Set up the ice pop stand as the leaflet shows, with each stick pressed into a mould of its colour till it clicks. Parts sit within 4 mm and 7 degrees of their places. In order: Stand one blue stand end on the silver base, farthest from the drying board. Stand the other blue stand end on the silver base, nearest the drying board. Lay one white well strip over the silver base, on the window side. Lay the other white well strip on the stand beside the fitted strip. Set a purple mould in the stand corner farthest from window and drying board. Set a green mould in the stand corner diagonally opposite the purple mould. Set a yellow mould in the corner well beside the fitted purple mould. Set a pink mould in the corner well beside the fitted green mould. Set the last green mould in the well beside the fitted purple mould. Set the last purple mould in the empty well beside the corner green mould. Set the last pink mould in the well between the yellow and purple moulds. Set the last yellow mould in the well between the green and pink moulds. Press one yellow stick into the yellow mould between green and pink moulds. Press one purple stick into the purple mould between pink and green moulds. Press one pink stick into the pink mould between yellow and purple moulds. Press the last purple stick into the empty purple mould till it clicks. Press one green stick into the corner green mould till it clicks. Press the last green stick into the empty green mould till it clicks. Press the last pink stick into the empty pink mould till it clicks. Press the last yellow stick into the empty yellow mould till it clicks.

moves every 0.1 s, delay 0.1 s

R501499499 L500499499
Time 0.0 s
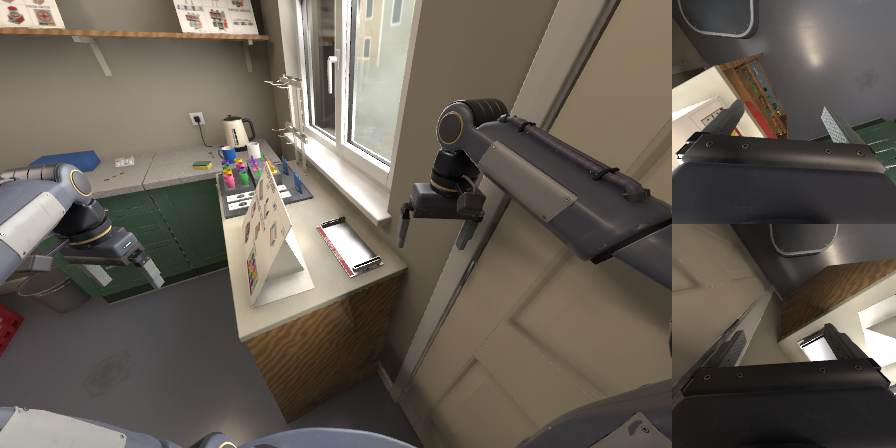C537 R547577339500600500400500506110e574538268 L388597331500600500400500506110e420537260 E503537

R500497499 L501497499
R500492499e500493500 L501492499e500493500
R500486499e500484500 L500485499e500484500
R501479498e500479500 L500478499e500479500
R501474498e500479501 L501474499e500479500
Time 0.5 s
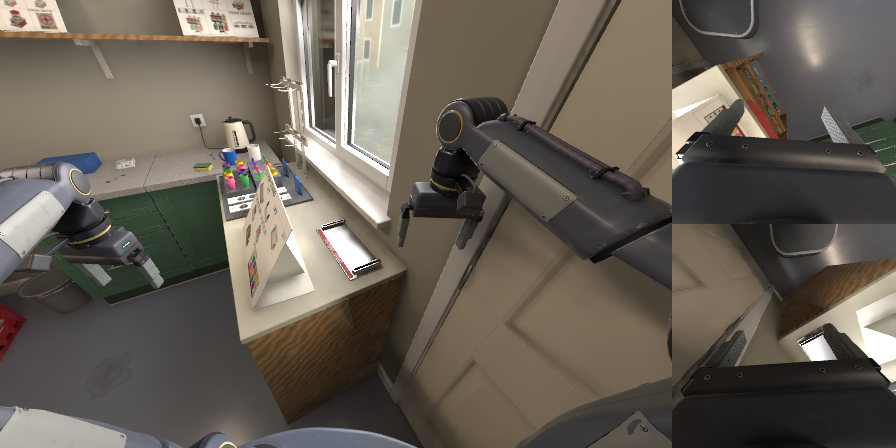C537 R547576339500600500400500506110e574539268 L388597331500600500400500506110e420538260 E503537

R501474499e500479501 L501474499e500479500
R501478499e499480501 L500477498e500480500
R501479499e499480500 L500479499e500480500
R500480499e500480500 L501480499e500480500
R500479499e500479500 L501479499e500479500
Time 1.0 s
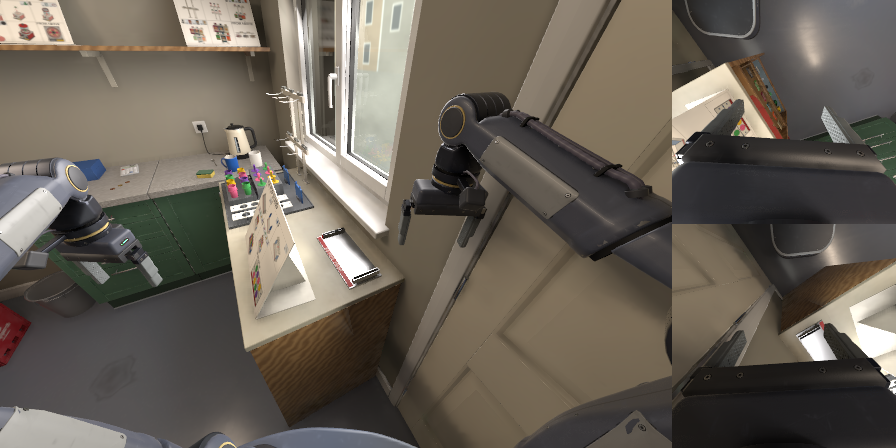C537 R547575339500600500400500506110e574538269 L388595331500600500400500506110e420537260 E503537

R500480499e500479500 L500479499e500479500
R500480498e501480500 L500480499e500480500
R501479498e501480500 L501480499e500479500
R501482499e500480499 L501483499e500480500
R501489499e500483499 L501488499e500483500
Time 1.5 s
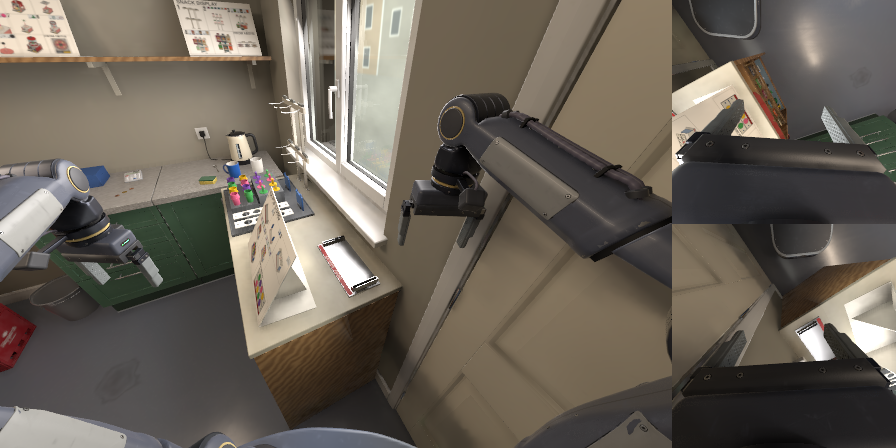C537 R547575339500600500400500506110e574539269 L388596331500600500400500506110e420538260 E503537

hold
hold
hold
hold
L500499498
E489504
